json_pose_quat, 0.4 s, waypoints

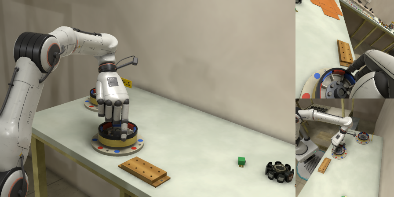R 494 288 916, -1 0 -100, -14 -99 1, 92, tips 21 -9 176, 21 144 178, 9 63 92, -14 60 82, -31 58 74. Base. Camera 12 -907 1544, 41 83 -37, 90 -43 4
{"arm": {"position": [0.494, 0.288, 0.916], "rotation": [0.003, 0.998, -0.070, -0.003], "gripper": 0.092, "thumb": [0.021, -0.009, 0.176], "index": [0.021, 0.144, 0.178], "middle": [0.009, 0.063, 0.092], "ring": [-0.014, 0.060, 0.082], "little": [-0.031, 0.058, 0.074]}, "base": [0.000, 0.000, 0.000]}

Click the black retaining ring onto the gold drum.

{"arm": {"position": [0.494, 0.289, 0.905], "rotation": [0.000, 0.998, -0.070, -0.003], "gripper": 0.077, "thumb": [0.023, 0.038, 0.178], "index": [0.022, 0.099, 0.182], "middle": [0.009, 0.064, 0.089], "ring": [-0.014, 0.061, 0.080], "little": [-0.031, 0.059, 0.073]}}
